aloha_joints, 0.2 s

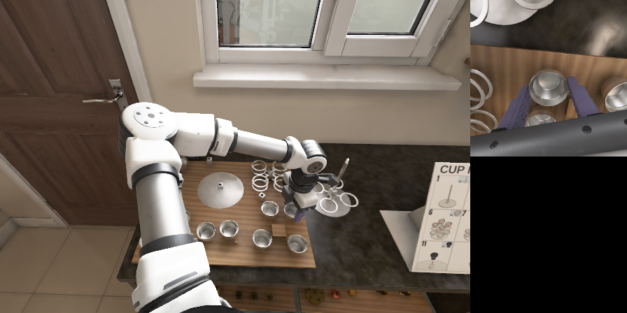R joints -13 104 107 114 84 69 -10, 583 -295 47, 1 0 -100, -100 -3 -1, 53. Torso joints 638. Base. Head -15 43. Camera 250 -22 635, 71 -19 -68, -26 -97 0
[-0.220, 1.818, 1.873, 1.983, 1.466, 1.204, -0.168, 0.48, 0.638, 0.000, 0.000, 0.000, -0.263, 0.749]

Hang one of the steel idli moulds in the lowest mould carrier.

[-0.221, 1.820, 1.869, 1.984, 1.462, 1.206, -0.167, 0.40, 0.638, 0.000, 0.000, 0.000, -0.263, 0.749]
